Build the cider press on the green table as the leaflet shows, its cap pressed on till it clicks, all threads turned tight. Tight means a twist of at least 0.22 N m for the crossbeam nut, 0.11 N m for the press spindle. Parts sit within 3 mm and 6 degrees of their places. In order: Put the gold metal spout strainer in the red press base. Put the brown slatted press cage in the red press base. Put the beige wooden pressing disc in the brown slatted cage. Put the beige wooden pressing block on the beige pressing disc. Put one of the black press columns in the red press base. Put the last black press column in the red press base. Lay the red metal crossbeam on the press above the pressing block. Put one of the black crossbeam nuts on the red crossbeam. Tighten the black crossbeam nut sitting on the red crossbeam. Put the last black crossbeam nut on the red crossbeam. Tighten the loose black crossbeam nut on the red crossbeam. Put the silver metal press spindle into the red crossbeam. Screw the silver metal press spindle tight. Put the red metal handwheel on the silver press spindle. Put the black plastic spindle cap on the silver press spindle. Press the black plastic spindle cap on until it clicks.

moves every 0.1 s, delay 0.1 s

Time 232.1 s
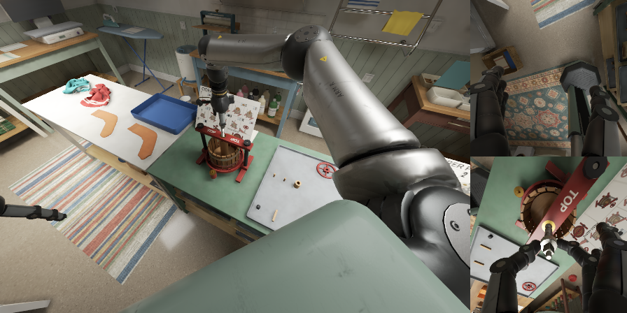C553 R486620392500600500487500599021t500480644i523578645m500519647r477578645e538530338 L378593269484598487577521560126t500576645i523426647m500426647r477426647e377493206 E476552

R501501495500490500500t500499500e487505499
R501501495499468500500t500499500e486503498
R501502496500454500500t500498500m500500499e485498497
R499501496500446500500t500494500i500503499m500504499r500503499e485500497
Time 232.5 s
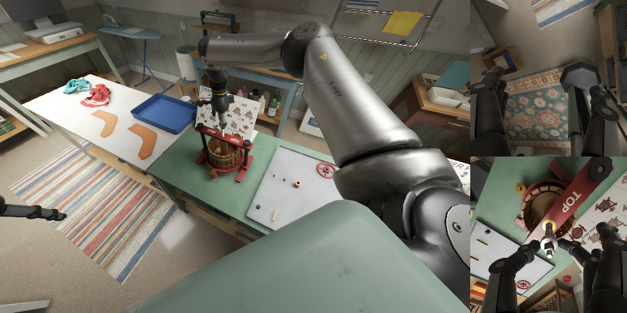C553 R486620391500600500455500589026t500478645i523578645m500522647r477578645e537527337 L378593270484598487577521560126t500576645i523426647m500426647r477426647e377494206 E476552

R499500495500443499500i500513493m500505499r500513493e485501497
R500501496500444500500i500516491r500516491e485497496
R501501497500444500500i500514492m500502500r500514492e486497496
R501500497500445500500i500512491r500512491e488505499
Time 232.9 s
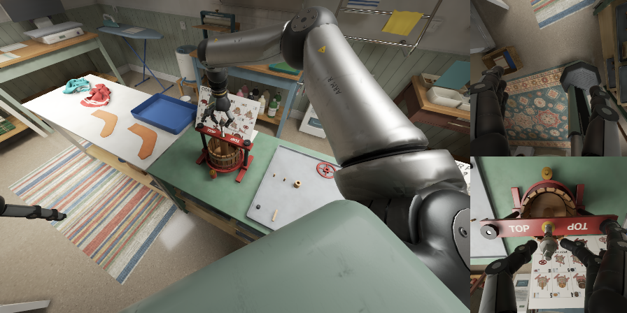C553 R486620392500600500406500533035t500473645i523591638m500526646r477591638e536524336 L378593270484598487577521560126t500576645i523426647m500426647r477426647e377493206 E476552

R501501496500444499500i500508494r500508494e489509500
R502502496500445499500i500504497r500504497e489511501
R501502496500446500500e490510501
R501501496500446500500i500504496r500504496e491509501
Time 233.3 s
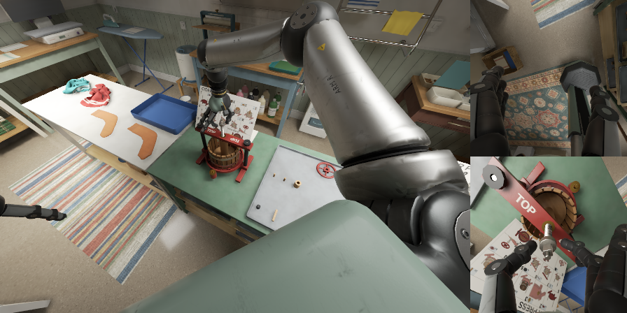C553 R486620391500600500413500451036t500473645i523599633m500526646r477599633e536522335 L378593270484598487577521560126t500576645i523426647m500426647r477426647e377494206 E476552

R501501496500445499500e490511501
R500500496500445500500i500503497r500503497e490510501
R501501496500445500500e490510501
R501501497501446499500e490510501
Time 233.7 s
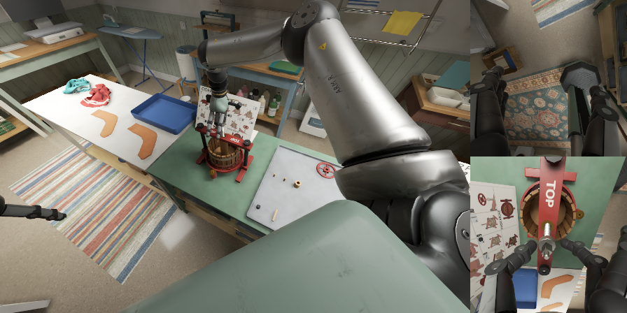C553 R486620391500600500479500402036t500473645i523602630m500526646r477602630e536522335 L378593270484598487577521560126t500576645i523426647m500426647r477426647e377493206 E476552

R501501497501445499500e489510501
R501501497500445500500e489511502
R501501497500446500500e489511502
R501501497500446499500e489510501
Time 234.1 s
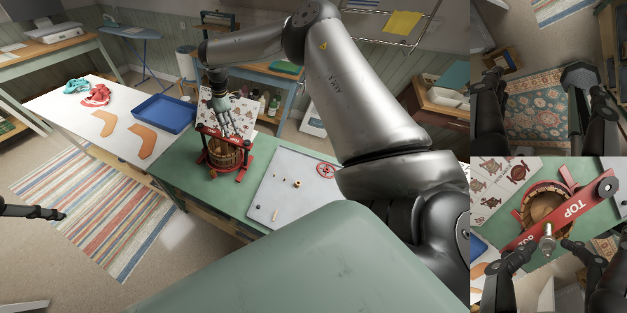C553 R486620391500600500567500426036t500473645i523602629m500526646r477602629e536522335 L378593270484598487577521560126t500576645i523426647m500426647r477426647e377493206 E476552

R500501496500445499500e488511501
R500501496500445500500e489509501
R501501497500445500500e490510501
R501500497500445500500m500501500e490510501
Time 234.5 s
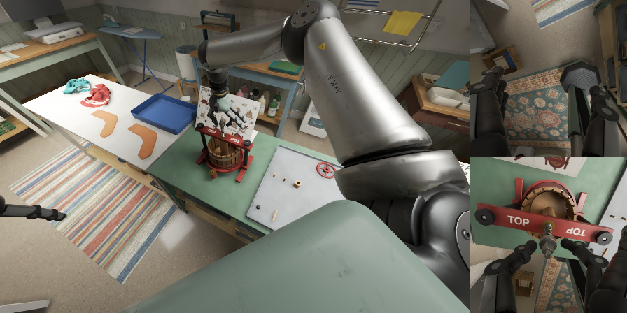C553 R486620391500600500599500490036t500473645i523602629m500526646r477602629e536521335 L378593270484598487577521560126t500576645i523426647m500426647r477426647e377494206 E476552

R501501497500444499500t500503500m500497500
R500501497500443499500t500507500m500494500e486502497
R499500497500450500500t500510500m500490500e489507500
R500500497500463500500t500501500m500499500
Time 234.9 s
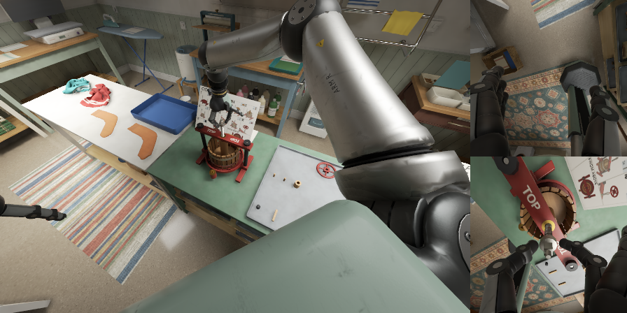C553 R486620392500600500568500574026t500478645i523602629m500521646r477602629e535519334 L378593270484598487577521560126t500576645i523426647m500426647r477426647e377494206 E476552

R501501497500477500500t500507498i500497503m500489497r500497503
R501501497500491500500t500516493i500495504m500474488r500495504
Rt500526488i500494505m500462480r500494505
Ri500494505m500465480r500494505
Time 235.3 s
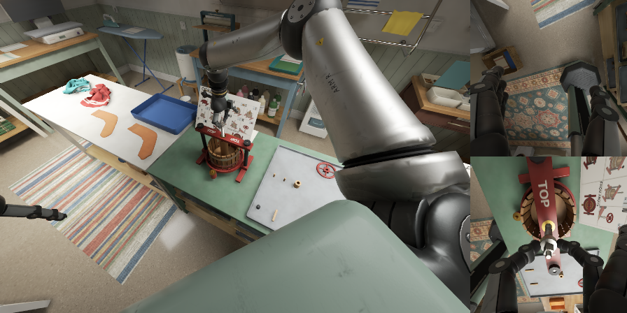C553 R486620392500600500551500586021t500479644i523599632m500518645r477599632e534518333 L378593270484598487577521560126t500576645i523426647m500426647r477426647e377494206 E476552

Rt500526488i500494505m500464480r500494505
R501501496500508500500i500493505r500493505
R501501496500520500500i500493505r500493505
R501501496500535500500i500493504r500493504e495526508
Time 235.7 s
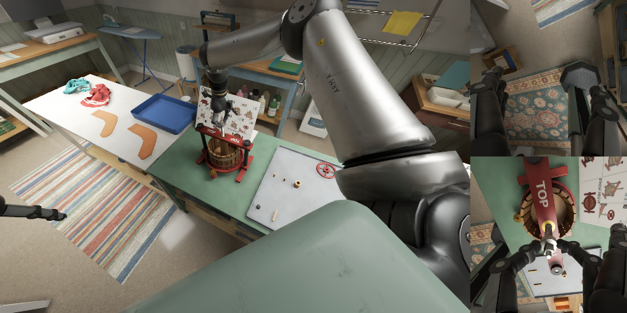C553 R486620392500600500558500581020t500480644i523592638m500518645r477592638e535518334 L378593270484598487577521560126t500576645i523426647m500426647r477426647e377494206 E476552

R501501496500549500500i500493504r500493504e496531509
R502502495499556500500
R502502494499556500500i500494503r500494503
R502502494499556500500
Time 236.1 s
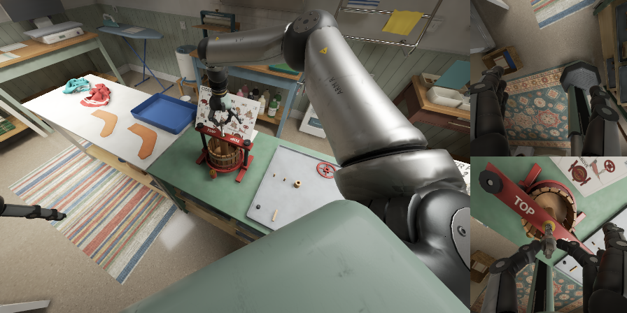C553 R486620391500600500598500521020t500480644i523585642m500518645r477585642e537525336 L378593270484598487577521560126t500576645i523426647m500426647r477426647e377493206 E476552

R502502494499557500500i500495502r500495502
R502502494500557499500i500496502r500496502
R502502494500556499500e487515501
R502502494499555500500e487507499
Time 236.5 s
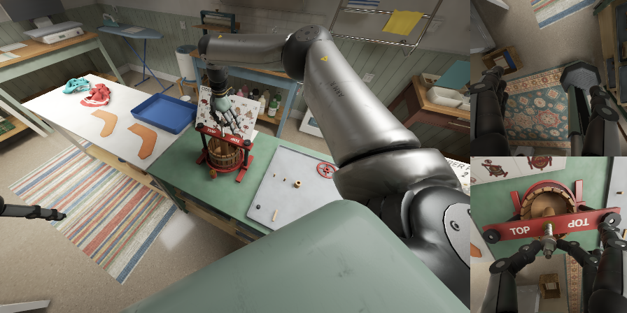C553 R486620391500600500580500439020t500480644i523579645m500518645r477579645e539530338 L378593269484598487577521560126t500576645i523426647m500426647r477426647e377493205 E476552

R502502494499555500500e487507499
R501502494500555499500e487509499
R501502494500555500500e488506499
R501502493500555500500e487506499
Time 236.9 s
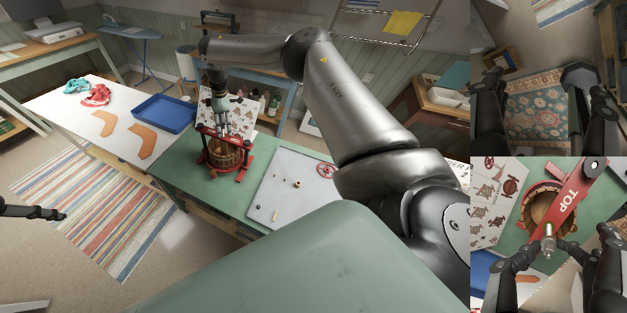C553 R486621391500600500508500400020t500480644i523578645m500518645r477578645e539531338 L378593269484598487577521560126t500576645i523426647m500426647r477426647e377493206 E476552

R501502494499555500500e486509499
R501502494499555500500e486508499
R501502494500555499500e487508499
R501502494500555499500e486508499
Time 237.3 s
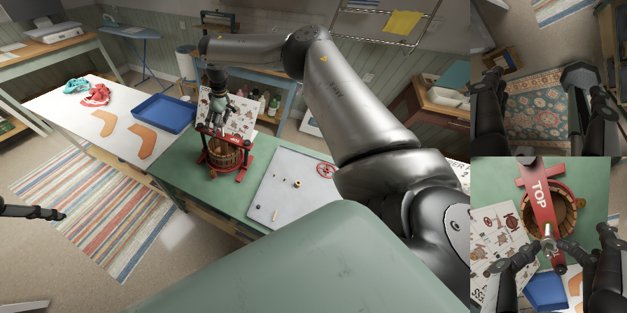C553 R486620391500600500430500428020t500480644i523578645m500518645r477578645e538530338 L378593269484598487577521560126t500576645i523426647m500426647r477426647e377494206 E476552

R501502494500555500500e487510500
R501502494500555500500e487510500
R501502494499555500500e486509499
R501502494499554500500e486509499
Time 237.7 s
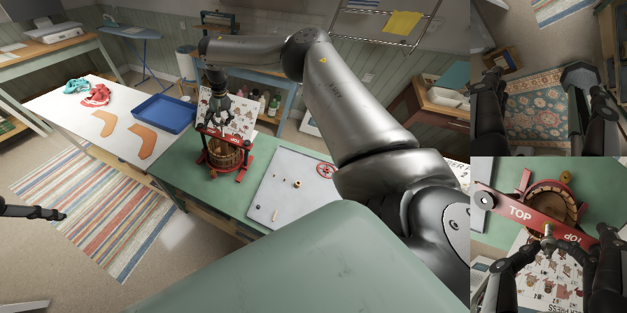C553 R486621391500600500400500504020t500480644i523578645m500518645r477578645e538531338 L378593269484598487577521560126t500576645i523426647m500426647r477426647e377494206 E476552

R501502494500556500500e487507499
R501502495500556500500e487507499
R501502495500554500500e487507499
R501502495500554500500t500524489m500465482e487507499
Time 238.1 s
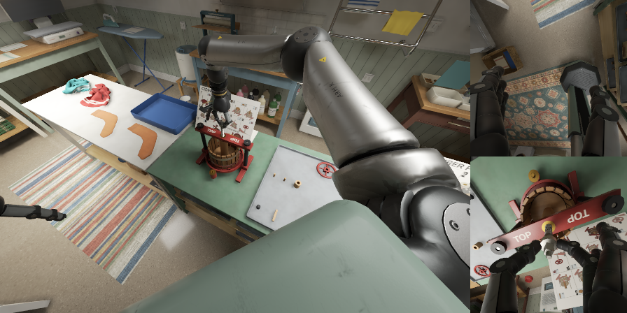C553 R486621392500600500445500583020t500480644i523578645m500518645r477578645e538531338 L378593269484598487577521560126t500576645i523426647m500426647r477426647e377494206 E476552

R501502495500548500500t500512496m500482494e486506499
R501502495499538500500t500499500m500499500e487507499
R501502495499516500500m500500499
R501502495500491499500t500499500m500500499
